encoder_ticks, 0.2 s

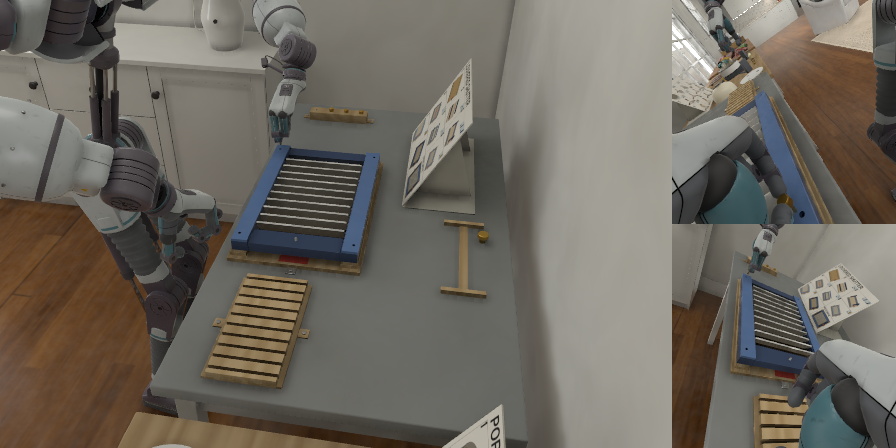R joints 73 107 -91 127 116 -40 -63, 337 -452 992, 0 0 -100, 47 88 0, 29, tips 24 24 134, 24 93 136, 9 55 93. L joints 49 74 -74 129 90 -42 -51, 353 193 887, 0 -7 -100, 1 100 -7, 2, tips 25 -41 133, 27 -71 135, 9 -56 78. Torso joints 555. Base. Camera 757 -1329 1736, -13 80 -59, 99 16 0
2876,3262,1015,3488,3370,1594,1330,29,24,24,134,24,93,136,9,55,93,2606,2887,1207,3516,3070,1572,1468,2,25,-41,133,27,-71,135,9,-56,78,555,0,0,2048

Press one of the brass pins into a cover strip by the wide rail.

2876,3262,1015,3488,3369,1594,1331,30,24,24,134,25,94,135,9,54,92,2601,2887,1205,3513,3068,1578,1464,0,25,-46,131,28,-66,133,9,-56,78,555,0,0,2048
